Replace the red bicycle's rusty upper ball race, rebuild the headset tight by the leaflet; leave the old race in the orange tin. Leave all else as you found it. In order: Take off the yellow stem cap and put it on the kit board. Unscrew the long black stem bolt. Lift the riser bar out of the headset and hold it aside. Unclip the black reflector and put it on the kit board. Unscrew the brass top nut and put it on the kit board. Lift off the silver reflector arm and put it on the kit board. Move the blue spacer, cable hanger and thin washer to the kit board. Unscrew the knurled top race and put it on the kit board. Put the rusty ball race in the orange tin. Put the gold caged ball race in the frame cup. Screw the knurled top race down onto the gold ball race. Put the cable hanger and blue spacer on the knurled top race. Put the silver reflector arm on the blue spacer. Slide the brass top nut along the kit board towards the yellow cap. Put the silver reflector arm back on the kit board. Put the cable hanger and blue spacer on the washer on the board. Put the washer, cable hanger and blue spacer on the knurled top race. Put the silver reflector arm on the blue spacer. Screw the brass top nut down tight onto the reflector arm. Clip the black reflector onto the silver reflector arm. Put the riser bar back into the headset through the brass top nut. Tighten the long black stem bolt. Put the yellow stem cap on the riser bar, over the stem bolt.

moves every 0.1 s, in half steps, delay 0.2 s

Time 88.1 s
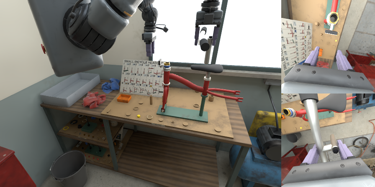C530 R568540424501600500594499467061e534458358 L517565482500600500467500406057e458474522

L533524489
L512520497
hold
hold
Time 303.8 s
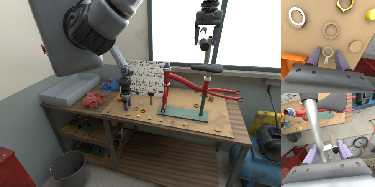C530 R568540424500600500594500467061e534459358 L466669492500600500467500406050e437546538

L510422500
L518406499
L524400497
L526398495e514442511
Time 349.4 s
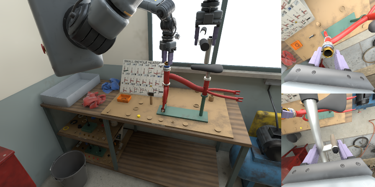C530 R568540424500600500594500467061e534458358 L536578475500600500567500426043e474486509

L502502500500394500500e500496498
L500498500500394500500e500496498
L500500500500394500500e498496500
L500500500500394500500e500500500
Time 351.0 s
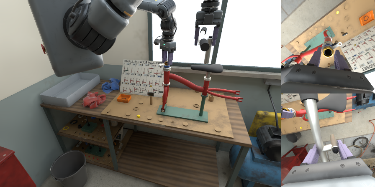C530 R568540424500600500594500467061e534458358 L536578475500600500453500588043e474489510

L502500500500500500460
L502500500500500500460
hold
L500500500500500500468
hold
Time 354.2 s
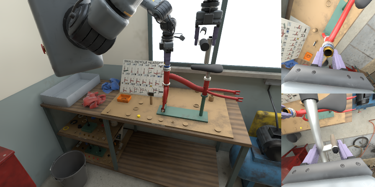C530 R568540424500600500594500467061e534458358 L535578475500600500484500401031e472472500

L502500500500604500500e500500500
L502500500500602500500e500498498
L502500500500604500500e500498498
L502500500500604500500e500500498
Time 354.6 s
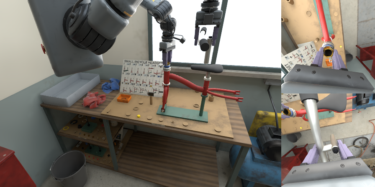C530 R568540424500600500594499467061e534458358 L536578476500600500419500441031e472472500

L502500500500596500512
L502500500500560500500e500496496
L502500500500520500500
hold
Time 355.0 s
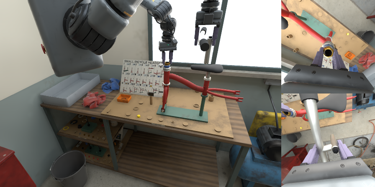C530 R568540424500600500594500467061e534458358 L536578476500600500400500502031e472471499

L500500498500500500500
hold
L500500500500492500500
L500500500500456500500
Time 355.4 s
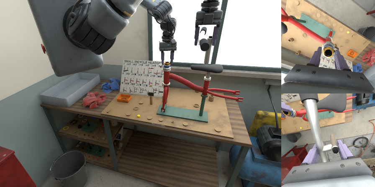C530 R568540424500600500594500467061e534458358 L536578475500600500400500504043e472472499

L500500500500416500500
L502500502500396500500
L502500500500394500500
L500500500500394500500
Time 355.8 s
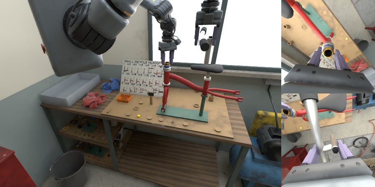C530 R568540424500600500594500467061e534458358 L536578475500600500412500452043e473476503

L500500500500394500500
L500500500500394500500
L500500500500394500500
L502500500500396500500e502518508
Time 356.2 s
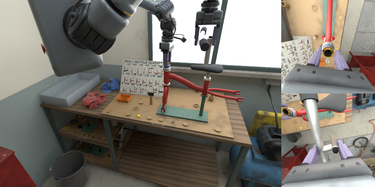C530 R568540424500600500594500467061e534458358 L536578475500600500474500404043e473482508

L502500500500394500500
L500498500502394500500e502508502
L500500500500394500500e500496498
L502500500500394500500e500498498
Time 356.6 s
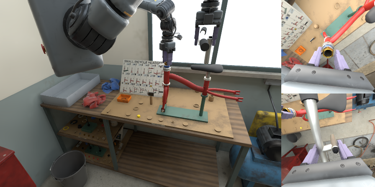C530 R568540424500600500594500467061e534458358 L536578476500600500551500414043e474486509

L500500500500394500500e500498498
L500498500500394500500e500500500
L500498500500396500500e500496498
L500500500500394500500e500500500
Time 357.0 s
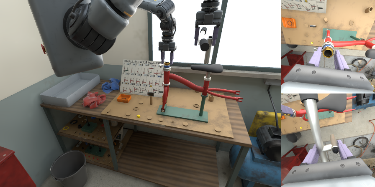C530 R568540424500600500594500467061e534458358 L536578475500600500597500478043e474486509

L502500500500394500500e502502498
L502500500500394500500e500504502
L500498500500394500500e500500500
L500500500500394500500e498496500
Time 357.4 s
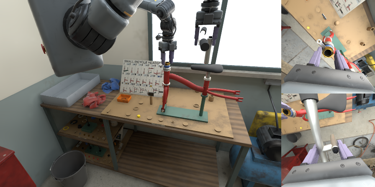C530 R568540424500600500594500467061e534458358 L536578475500600500584500554043e474486509

L500500500500394500500e500500500
L500500500500394500500e500500500
L502500500500394500500e500504502
L502498500500394500500
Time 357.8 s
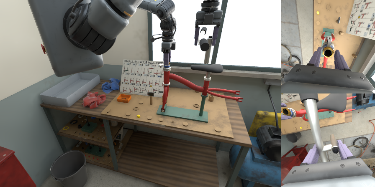C530 R568540424500600500594500467061e534458358 L536578475500600500519500598043e474486509

L500500500500402500500e500518510
L500500500500440500500
L500500500500478500500
L502500500
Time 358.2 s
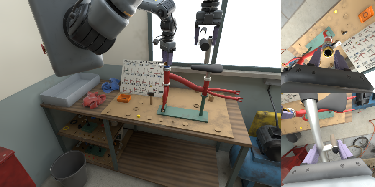C530 R568540424500600500594500467061e534458358 L536578475500600500455500589043e474489510

L502500500500500500460
L500500500500502500460
L500500500500502500460
hold
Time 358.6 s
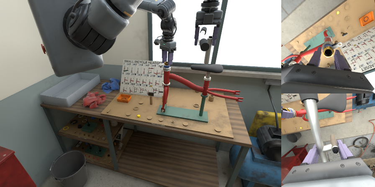C530 R568540424500600500594500467061e534458358 L536578475500600500453500588043e474489510

hold
L500500500500500500467
hold
hold
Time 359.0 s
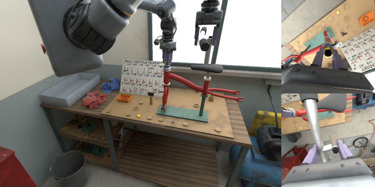C530 R568540424500600500594500467061e534458358 L536578475500600500453500588031e474489510

L500500500500516500500
L500500500500536500500
L500500500500564500500
L500500500500588500500
L500500500500600500500e496474490
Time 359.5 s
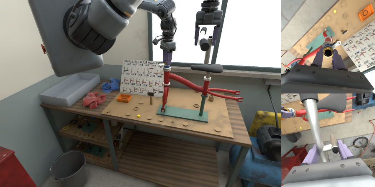C530 R568540424500600500594500467061e534458358 L536578475500600500479500598031e474487510

L500500500500604500500
L500500500500604500500e497470486
L500500502500602500500
L500500502500602500500
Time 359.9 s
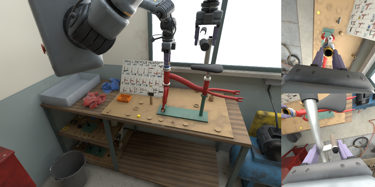C530 R568540424500600500594500467061e534458358 L536578475500600500553500585031e473482507

L500500502500604500500e497472480
L502500502500604500500
L502500502500602500500
L502500502500602500500
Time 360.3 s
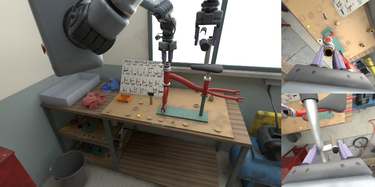C530 R568541424500600500594500467061e534458358 L536578475500600500598500522031e472476503

L502500502500604500500e499484486
L502500502500602500500e500496496
L502500502500602500500e500500498
L502500502500604500500e500500498
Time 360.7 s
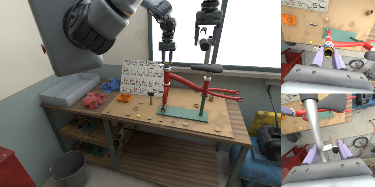C530 R568540424500600500594500467061e534458358 L536578475500600500585500447031e472473501

L502500502500604500500e502504502
L502500502500602500500
L502500502500602500500e500496496
L502500502500604500500e500504504
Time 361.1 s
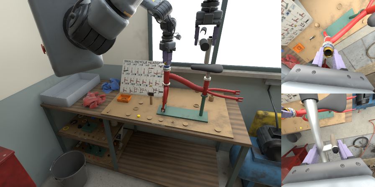C530 R568540424500600500594500467061e534458358 L536578475500600500523500403031e472472500

L502500500500602500500e500506506
L502500500500602500500e500498498
L502500500500604500500e500498498
L502500500500604500500e500502502
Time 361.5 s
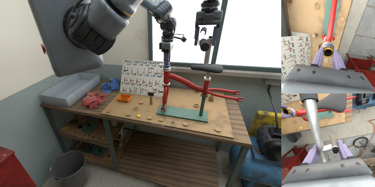C530 R568540424500600500594500467061e534458358 L536578475500600500448500415031e472472500

L502500500500604500500
L502500500500602500500e500498498
L502500500500596500512e500504504
L502500500500560500500
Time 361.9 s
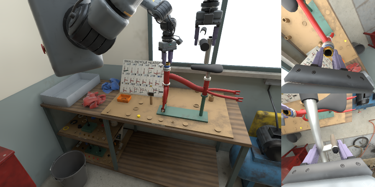C530 R568540424500600500594500467061e534458358 L536578475500600500403500477031e472472500

hold
L502500500500504500500
hold
hold
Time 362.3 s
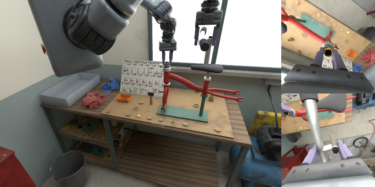C530 R568540424500600500594500467061e534458358 L536578475500600500400500504038e472472499

L500500500500492500500
L500500500500454500500
L500500500500414500500
L500500500500398500500
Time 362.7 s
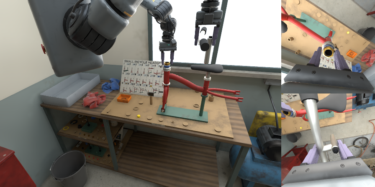C530 R568540424500600500594500467061e534458358 L536578475500600500401500489043e472473500

L500500500500394500500
L502500500500394500500
L502500500500394500500
L500500500500394500500
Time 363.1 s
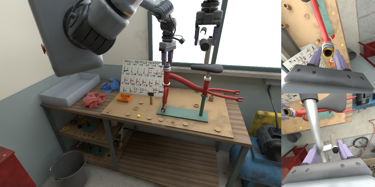C530 R568540424500600500594500467061e534458358 L536578475500600500438500422043e473479505

L500500500500394500500
L500500500500394500500
L500498500500396500500e502510504
L502498500502396500500e500498498
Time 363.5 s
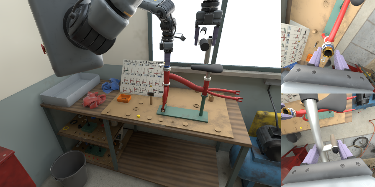C530 R568540424500600500594500467061e534458358 L536578475500600500514500401043e474486509

L502500500502394500500e500494496
L500500500500394500500e500498500
L500500500500394500500e498496500
L500500500500394500500e500502500
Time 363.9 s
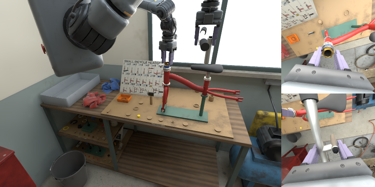C530 R568540424500600500594500467061e534458358 L536578475500600500581500441043e474486509

L500500500500394500500e500502500
L502498500500394500500e500498500
L502498500500394500500e500500500
L500500500500394500500e500500500
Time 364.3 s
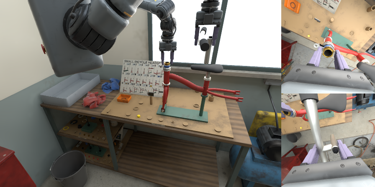C530 R568540424500600500594500467061e534458358 L536578475500600500598500517043e474486509

L500502500500394500500e500504502
L500498500500394500500e500496498
L500500500500394500500e500500500
L500500500500394500500e500500500
